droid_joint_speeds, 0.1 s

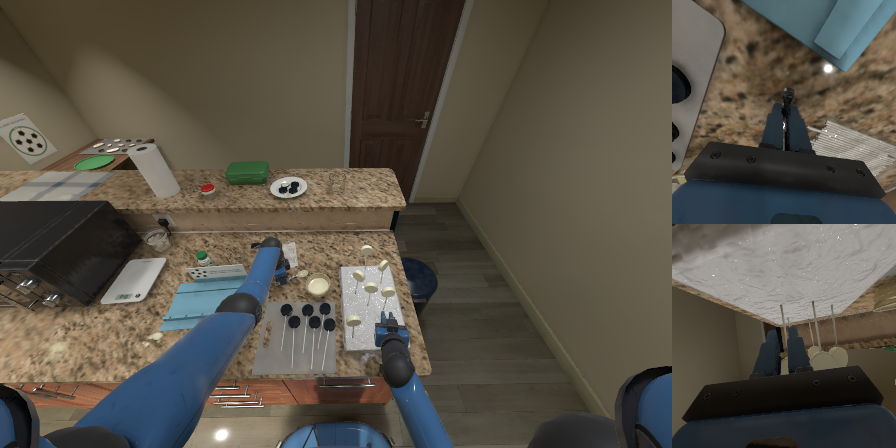R joints -18 -27 118 -33 -41 40, 444 -183 1015, 83 -11 -54, 12 99 -1, 15. L joints 1 42 34 1 -76 -68, 650 218 928, 1 -2 -100, 92 39 0, 10. Torso joints 845. Base. Camera 113 -2 1775, 72 -1 -69, -2 -100 0

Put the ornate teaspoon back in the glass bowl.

[0.00, 0.00, 0.00, 0.01, 0.00, -0.01, 0.84, -0.01, 0.13, 0.08, -0.01, -0.47, -0.02, 0.92, -0.001, 0.000, 0.000, 0.00]
